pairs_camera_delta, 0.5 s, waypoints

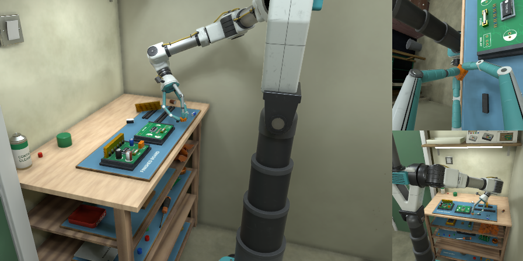R -56 -58 1333, 37 88 -31, -43 46 78, 11, tips 0 -1 197, 16 7 199, -16 6 199. Base. Camera 567, 3 -91 -42

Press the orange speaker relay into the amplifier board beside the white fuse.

position x=-23 y=-2 z=-27 rotation rx=+20.3 ry=-24.0 rz=+26.3 grip=+11 thumb thumb_x=+0 thumb_y=+14 thumb_z=-6 index index_x=-34 index_y=-14 index_z=-16 middle middle_x=+34 middle_y=-14 middle_z=-15 | base forward=+0 left=+0 turn_left=+0.0
